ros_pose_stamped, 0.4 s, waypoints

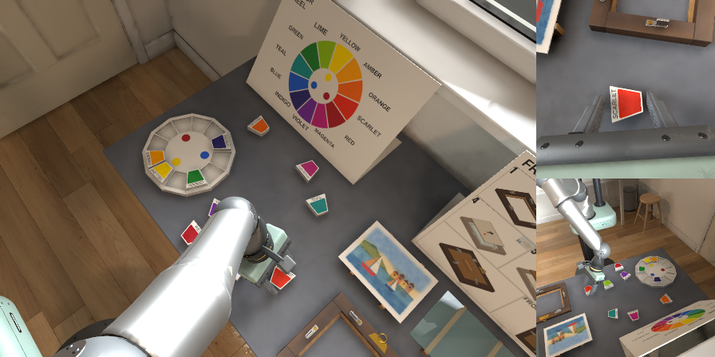R 570 -128 25, 12 -49 -87, -97 -25 1, 58. Camera 457 -178 771, 29 30 -91, 76 -65 3
pose: {position: {x: 0.5697, y: -0.1284, z: 0.0252}, orientation: {x: 0.764, y: -0.591, z: 0.203, w: 0.161}}
gripper: {position: 0.0576}

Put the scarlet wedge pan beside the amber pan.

pose: {position: {x: 0.5691, y: -0.1291, z: 0.0251}, orientation: {x: 0.763, y: -0.593, z: 0.203, w: 0.162}}
gripper: {position: 0.0231}
